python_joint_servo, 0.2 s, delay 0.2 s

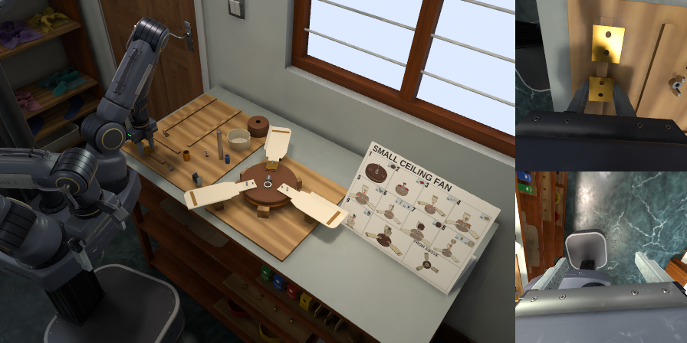R joints -4 7 15 90 -21 90 20, 395 -206 400, 0 0 -100, 0 -100 0, 110. L joints 64 28 -44 135 83 24 -17, 7 440 28, 0 0 -100, 30 95 0, 39. Torso joints 577. Base. Camera 948 -627 1201, -29 66 -69, 92 39 -1
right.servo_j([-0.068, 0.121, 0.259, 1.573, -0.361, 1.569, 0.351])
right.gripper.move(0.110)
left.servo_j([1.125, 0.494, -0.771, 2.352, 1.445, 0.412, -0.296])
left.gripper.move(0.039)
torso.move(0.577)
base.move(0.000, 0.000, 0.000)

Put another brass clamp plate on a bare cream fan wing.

left.servo_j([1.081, 0.447, -0.819, 2.361, 1.338, 0.411, -0.200])
left.gripper.move(0.001)
